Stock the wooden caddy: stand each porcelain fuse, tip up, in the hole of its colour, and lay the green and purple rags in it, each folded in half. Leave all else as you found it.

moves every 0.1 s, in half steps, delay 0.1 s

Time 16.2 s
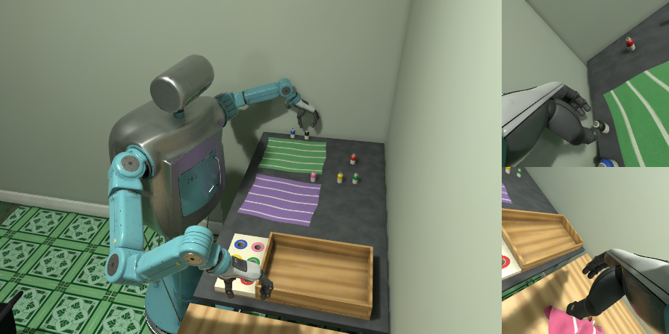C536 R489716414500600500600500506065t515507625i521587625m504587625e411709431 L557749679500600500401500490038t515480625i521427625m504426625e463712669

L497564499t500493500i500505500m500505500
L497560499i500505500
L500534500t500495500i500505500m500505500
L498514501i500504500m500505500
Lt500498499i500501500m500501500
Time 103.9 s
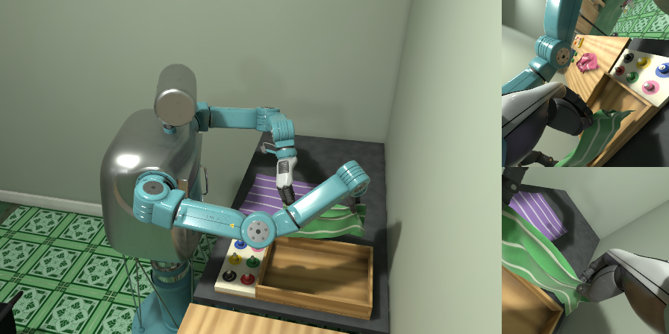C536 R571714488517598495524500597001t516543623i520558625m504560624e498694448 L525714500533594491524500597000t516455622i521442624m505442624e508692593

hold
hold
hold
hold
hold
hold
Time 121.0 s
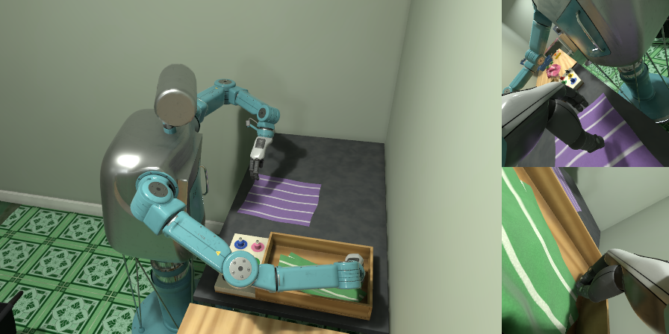C536 R573759459532594509524483596000t514540624i521547625m504548624e485711428 L498739575500600500532500595064t515493624i521413626m504414625e465690653

R488412539499500506500t502472501i503537502m500534503
R483418561497500510500t501471500i500534500m500530500
R478440584497502510500t500481499m501518498
R473466598499502510500i498509498m500508498
R470488605499500510500i499503499
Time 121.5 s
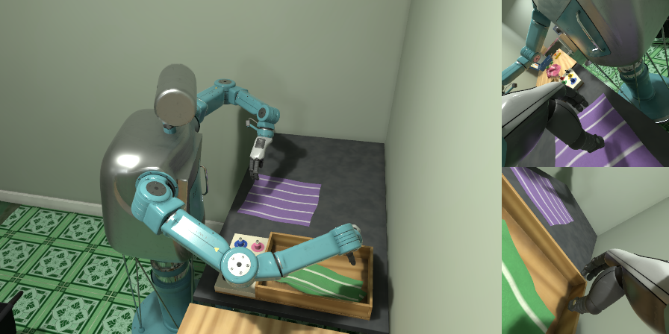C536 R569739471527596507525486596058t515511625i522583627m504584626e485704425 L498739575500600500532500595064t515493624i521413626m504414625e465690653

R472496608499500510500e519496530
R470500609499502510500
R470500607497502510500
R470502607497500510500
R470502607499500508500
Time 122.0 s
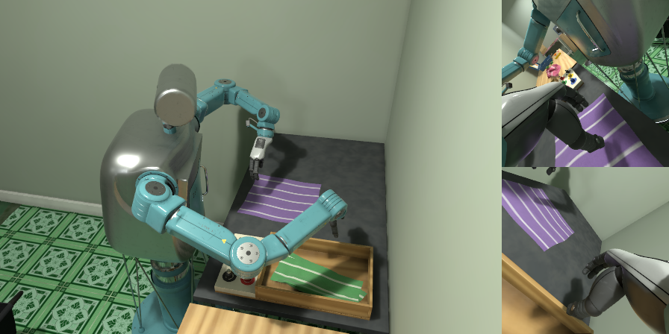C536 R561738499518598504528491596065t515507624i521586626m504587626e490704434 L498739575500600500532500595064t515493624i521413626m504414625e465690653

R470502607499502508500
R470502607499502510500
R470500607499502510500e520488571
R470500607499502508500e520486575
R470500607497502508500
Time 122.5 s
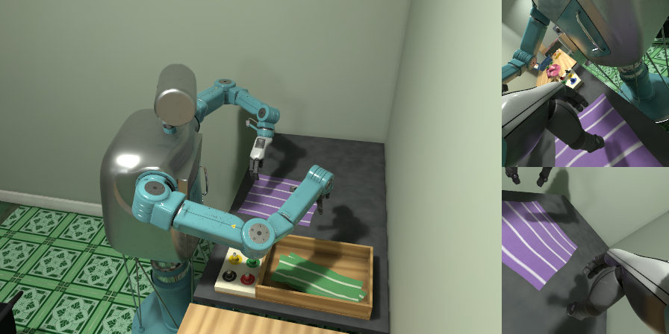C536 R553739528510599502530495595065t515507624i521586626m504587626e496703451 L498739575500600500532500595064t515493624i521413626m504414625e465690653

R470502607497502510500
R470500605499502508500e507478585
R471502597499502508500e503464577
R480500574e501462561
R488500549500500504500e498470540
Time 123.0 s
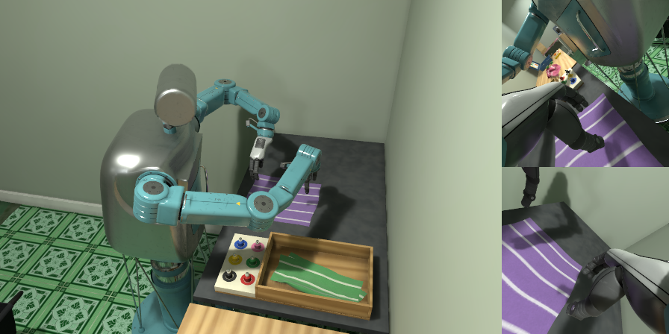C536 R545739555502600500532500595065t515507624i521586626m504587626e499697473 L498739575500600500532500595064t515493624i521413626m504414625e465690653

R494500521 L500500500
R497500506
hold
hold
hold
R502518500e500502500 L502518500
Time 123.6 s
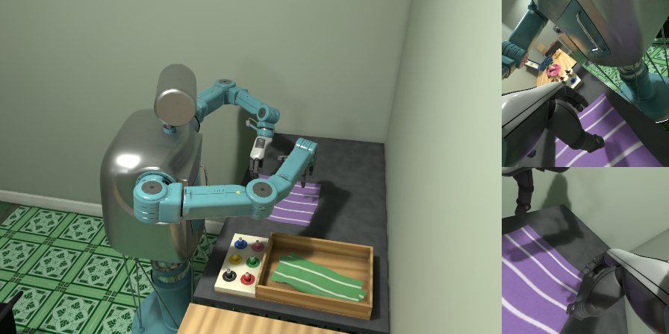C536 R543739562500600500532500595065t515507624i521586626m504587626e499693478 L498739575500600500532500595064t515493624i521413626m504414625e465690653

R504540500e498506502 L504538500
R508570503502500500500e493526509 L506570499500500502500
R510592503e486544517 L506592499498500502500
R506594503e482550520 L506594501
R504580500500500498500e484542520 L504580500
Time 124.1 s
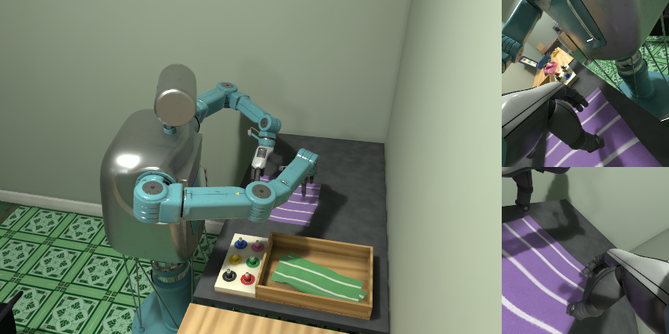C536 R544752562500600501532499595065t515507624i521586626m504587626e497698480 L499752575499600499532501595064t515493624i521413626m504414625e466694652

R502558502e486530517 L502558500
R502542500e490520513 L500540500
R500522500e495510506 L500520500
Re498504502
Rt501501500
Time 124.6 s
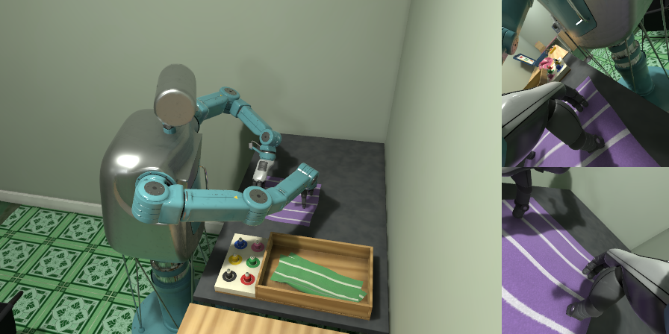C536 R545765563501600501531499595065t514506624i521586626m504586625e494705485 L499765575500600499531501595065t515494624i521413626m504414625e467699650

hold
Rt501502500m501501500
R500512498m501500500 L500510502t500498500
Rt501512500i500494500m501496500 L500512502t500489500i500506500m500503500
Rt502523498i500486499m500492499 Lt501478498i499513499m500507499
Rt503535494i500479497m500488498 Lt502465495i499521498m500511499
Rt503538492i500478496m500487498 Lt502462493i499523497m500512499
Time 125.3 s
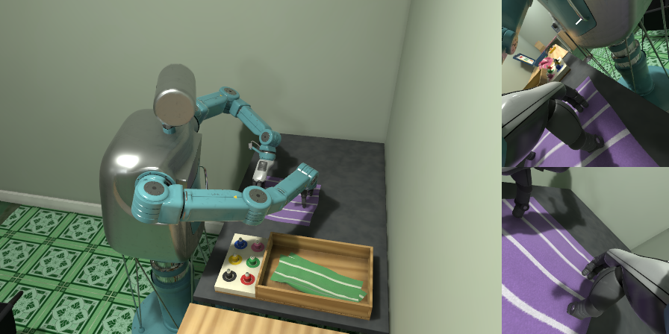C536 R545765562501600500532499595055t515510624i521580625m504582625e494705485 L499765575500600499531500595058t515490624i521417625m504418624e467699650

Rt503534491i500482496m500488498 Lt503468491i500523495m500512498
R502510502502500500500t502520494i500488497m500489499 Lt501484495i500521496m500512499
Rt500502501i500493499m500492500 Lt498523506i501499501m500498502
Rt499493505i500498501m500495501 L503508506t498520507i500495502m500495502
R500506496500500500500t499491505i500500502 L503510506500500500500t498522506i501496502m500496502
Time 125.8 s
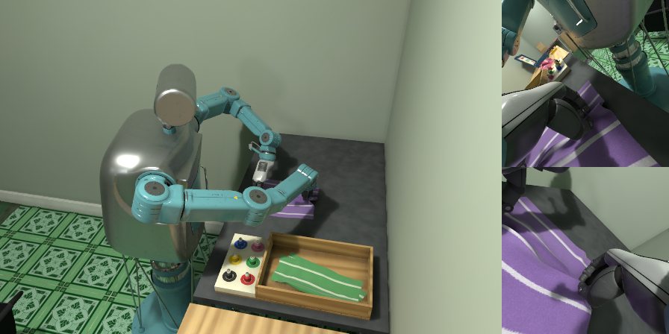C536 R545766563501600502531498595004t517545618i521561622m504567623e494706485 L499766575499600498531502595019t516465622i521431624m504431624e467699650

Rt499492503i500501501m500498501 L502510504t499504502i500498501m500499501
R501508494502500502500t499491503i500504502m500500502 Lt500497500i500502500m500502500
Rt499491503i500506502m500503502 L502510504500500500500t501487497i500508498m500505499
R500510496500502500500t499488503m500500501 L502512502498500502500t502477492i499516496m500510498
R500510496500502500500t499494503i500501501m500497501 Lt502474489i499519494m500510497
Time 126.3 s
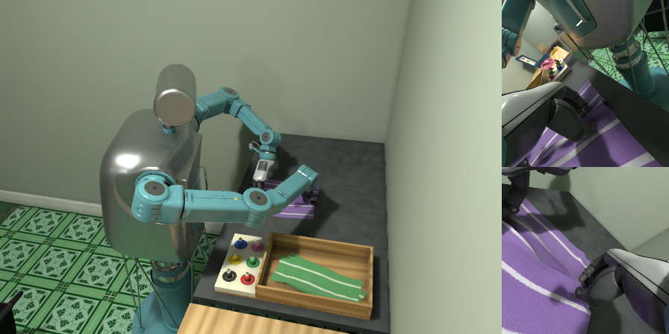C536 R545765563501600504531496595012t516537622i521563624m504566624e494706484 L499765575500600497531503595018t516466622i521433624m504432624e467699651

R501510494502500500500t500501500i500498500m500499500 L500508500496500502500t502478490i499514495m500509497
R501510494504500500500t501513496i500490497m500496498 L501506506496500502500t502485493i500512496m501507498
R501512494504500498500t502524490i499482493m501491496 L502506504496500502500i500513496
R500510498504500498500t502524489i499483493m501491497 L502508502496500502500t502485493i500514495m500505499
Rt502521490 Lt502484492i499516495m500506499
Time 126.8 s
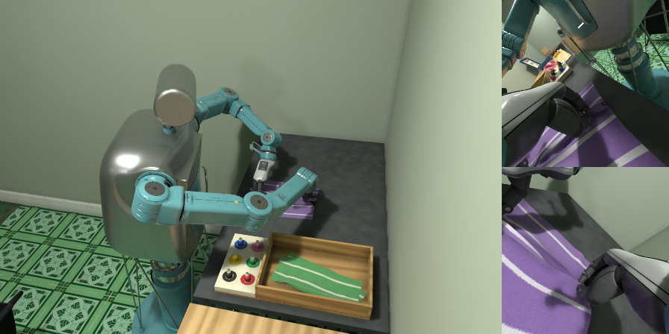C536 R545766562503600507532493595001t516543621i520558623m505559622e495707481 L499766575498600493531508595000t517453619i521439623m505440622e466699651

Rm500497499
Rt502518492i500486495 Lt502484493i499515495
Rt502516493i500487496m500498500 Lt502485493
Rt501514494i500488496 Lt502487495i500513496m500504499
Rt501512496i500490497 Lt501489496i500512497
Rt500509497i500492497m500499500 Lt501491497i500510497m500503499
R500510498t500508498i500492498m500500501 Lt500492497
Rt500505499i500494499 Lt500494498i499508497m500503499
Rt500503499i500495499m499501500 Lt500496499i499507498m500502499
Rt499502500i500496499m499501500 Lt500498500i499506499m500501500
Rt499500500i500497499 Li500505499
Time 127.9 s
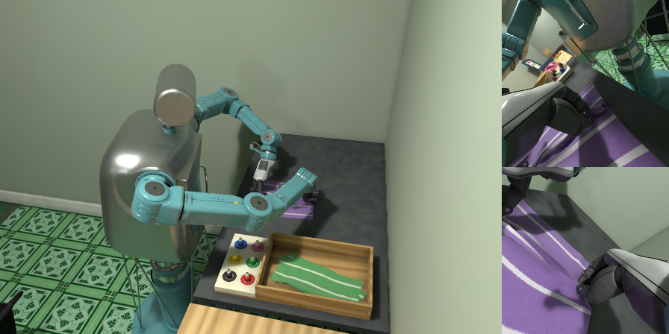C536 R545765563503600508532491594001t516542622i521558625m504558624e495708480 L499766575498600491531509595000t516454621i521439624m504441624e466699651

Rt499499501i500498500m500501501 Lt500499500
Rt499498501i500499500 Lt500499500i500504499
Lt499500500
Rt499497501 Lt499501501i500503499m500501500
Rt499496501i500499500m500501500 L500510504i500502499
R500508498t499500500i500497499m500499500 L500506504t500499500i500503499
R500504498t500504499i500494498m500498499 L500502504i500504499
R502502496t501505499 L500498504
R502500496500500500500 Lt500498499
L500498500m500502499
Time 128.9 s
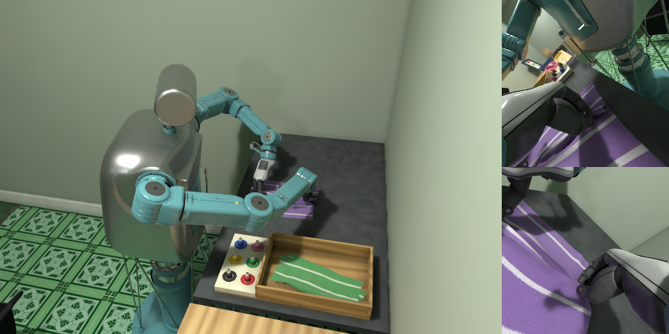C536 R545765563503600508531492595001t516542623i521558625m504559624e495707480 L499765575498600492531509595000t516455622i521440624m504441625e466699651

R500500498t500505498i499494498m500499500 L500498500
L500498500
R500498500 L500498500m500501500
R500496500 L502496500
R500492500 L502492500
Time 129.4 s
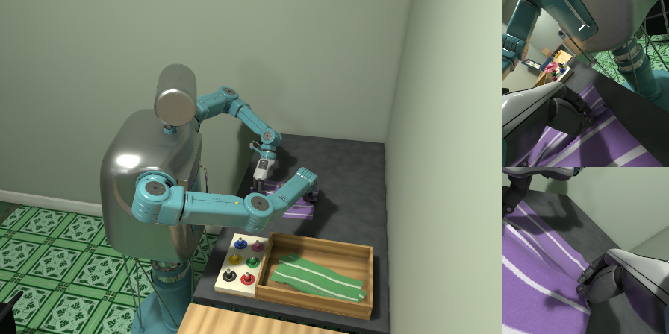C536 R545765562503600508532492595000t516542623i521557625m504558624e495707479 L499765575498600492531508595000t516456622i521441624m504441624e466699651

R498486502m500499500 L502486500
R496478502 L502478498
R498474500 L502474498
R500474500 L500474500
R500480500 L500480500
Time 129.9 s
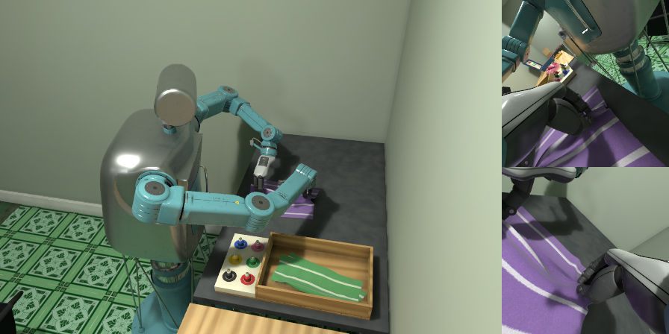C536 R544760563503600508531492595000t515543623i521557625m504557624e496705478 L500760575498600492531508595000t516456622i521441624m504441624e465697651

hold
L500498500
hold
hold
R500482498 L500482498
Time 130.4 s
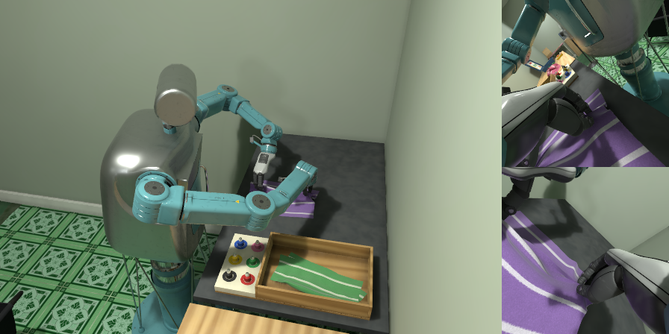C536 R544758563503600508532492595000t515543623i521557625m504557624e496704477 L500758575498600492531508595000t516456622i521441624m504441624e465697652

R503462494498500500500 L501462494500500498500
R503438490496500498500 L503440490501500494500
R503422488e514452479 L503424488499500492500
R506414483498500496500e517438476 L504414482499500492500
R509414475496500496500e513432473 L507412473499498492500
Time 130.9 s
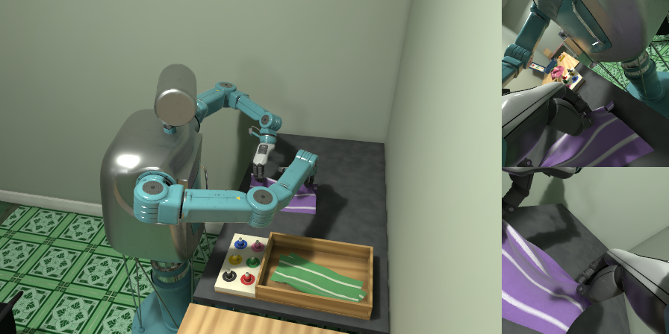C536 R545741560505600506531493595000t515542623i521557625m504557624e500694473 L501741573503600492532507595000t516456622i521441624m504441624e465692653

R512414461496498498500e510438469 L512414461499498492500
R516414451496498498500 L516416449499498490500
R521420440496498498500 L519420438499498490500e555480472
R524430430496498496500 L522428428499496490500
R527446419496496496500 L525444418499496490500
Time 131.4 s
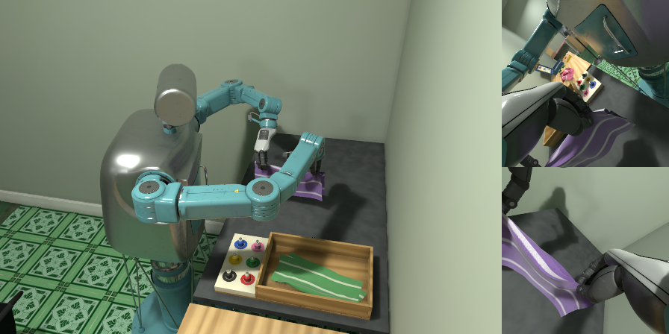C536 R549721548508600503530495595000t515543623i521557625m504557624e501682465 L505721560511599492530505595000t516456622i521441624m504441624e474688648

R530462411494496497500 L528462409497496490500
R533480405494498497500 L531480403497496490500
R533492403496498496500 L531494401499496490500
R533500403496498496500 L531500399499498490500e561490422
R533502403496498496500 L531502399499498488500
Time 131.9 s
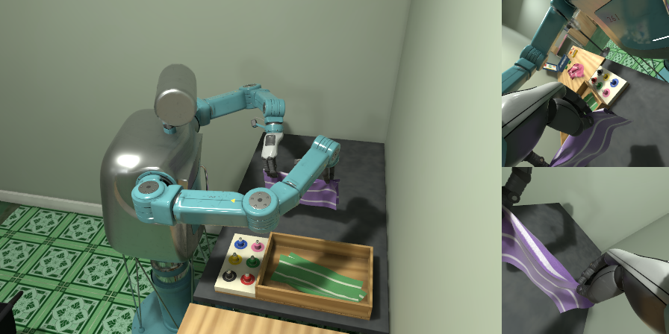C536 R557714524512599500527497596000t515543623i521557625m504557624e500680450 L513714536520598492527503596000t516456622i521441624m504441624e493686631

R533504403496498498500 L531504401497496488500
R535504403496496498500 L533504401497496490500
R535504403494496495500 L533504401499498490500
R533502407 L531504405499498490500
R524502426496498498500 L525504424499498490500
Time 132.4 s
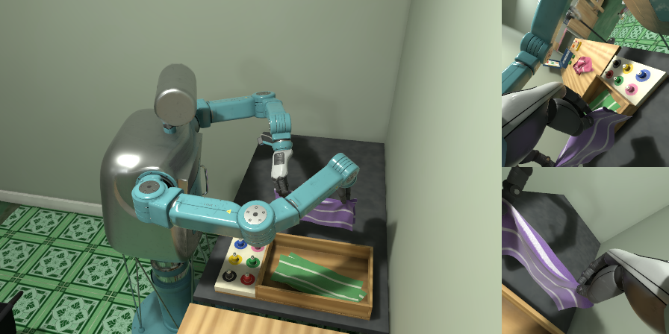C536 R566715498516599497524499597000t515543623i521557625m504557624e497681440 L521715509529595492525500597000t516456622i521441624m504441624e506683607

R516500451 L518504450499498492500e509490455
R509500477498500498500 L509502475
hold
hold
hold
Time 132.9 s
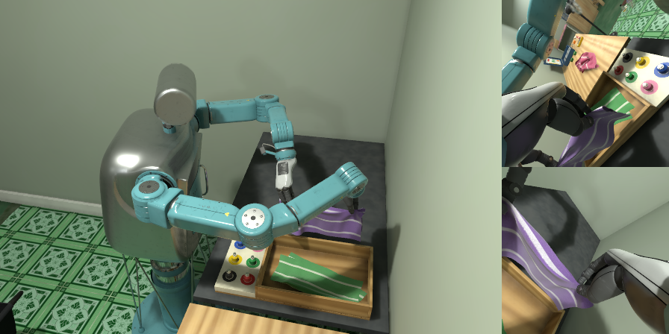C536 R569715489517598496524500597000t515543623i521557625m504557624e496682437 L524715500533594492524500597000t516456622i521441624m504441624e508682596

hold
hold
hold
hold
hold
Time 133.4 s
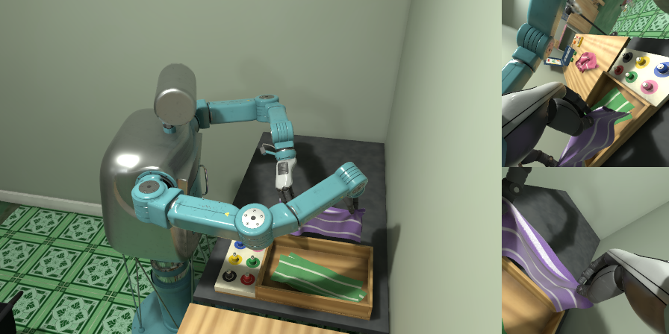C536 R569715489517598496524500597000t515543623i521557625m504557624e496682437 L524715500533594492524500597000t516456622i521441624m504441624e508682596

hold
R500510498 L500508498
R499522494 L501520494
R497540488 L499540488
R498554482e492524481 L498556482
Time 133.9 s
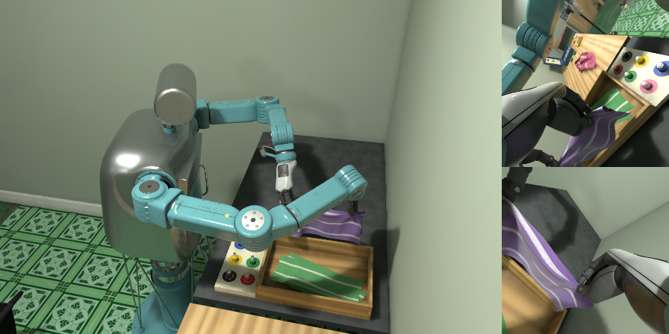C536 R569718488517598496524500597000t515543623i521557625m504557624e496683437 L524718499533594492524500597000t516456622i521441624m504441624e508683596

R497562473e491526477 L495564473
R494564467 L494562467
R490558461 L490558461
R489554454 L489554456
R489552453 L489552454
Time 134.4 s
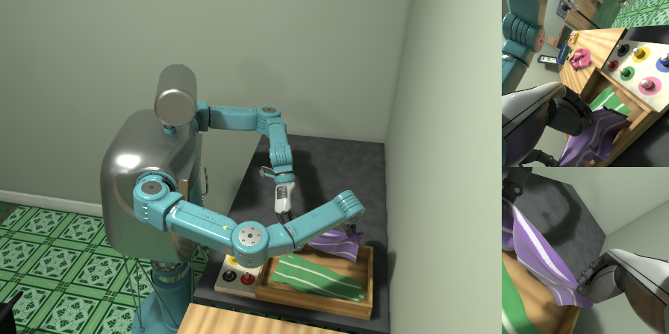C536 R568734480517598496524500597000t515543622i521557625m504557624e492690431 L523734491533594492524500597000t516456622i521441624m504441624e508691590

R489550453 L489550453
R489548453 L487550452
R487548450 L487548450
R487546452 L489544453e491518453
R489542454 L489540454
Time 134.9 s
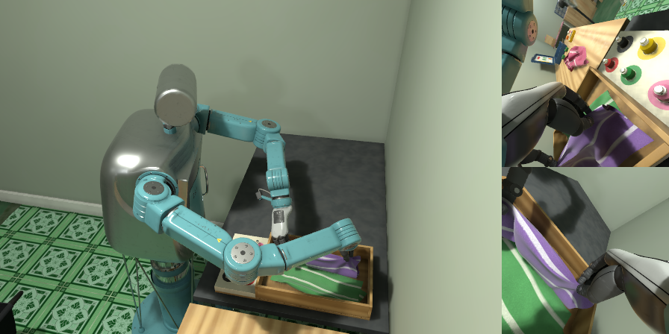C536 R564747467517598496524500597000t515543622i521557625m504557624e487697424 L520747478533594492524500597000t516456622i521441624m504441624e507699577

R489536454 L489536456
R491532457 L489532458
R491530459 L489528458
R490526463 L490526461
R491520469 L493520469
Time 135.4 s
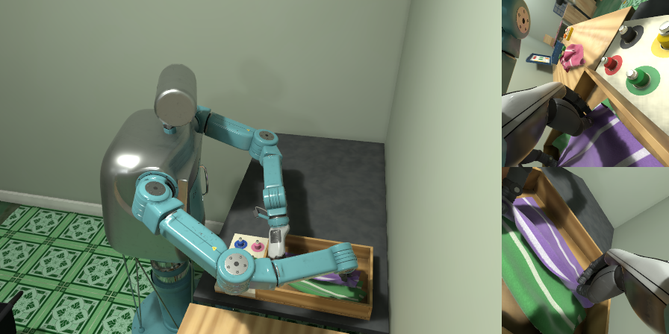C536 R562756456517598496524500597000t515543622i521557625m504557624e482702419 L517756467533594492524500597000t516456622i521441624m504441624e504703566

R495514477 L494514479
R497508488t500500499i500498499m500502500e498496496 L497506488t500502501i499501500m500499500
Rt500492501i500503500m500505501 L499502494t499509502i500497501m500496501
R500498496t500487502i500507501m500507501 L498500496t499514503i500495501m500494501
Rt500488502i500508501m500506501 Lt499513502i500495501
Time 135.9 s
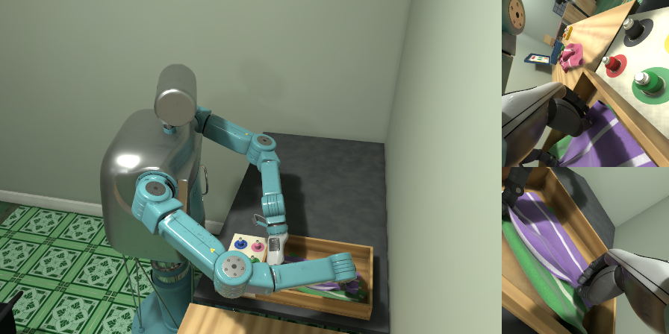C536 R561758451517598496524500597005t515539623i521558624m504560625e481702418 L516758462533594492524500597006t515460623i521440625m504439625e501705560

R498500498 Lt500508501
R498500498 L500500498
hold
hold
hold
R500484500 L500486500
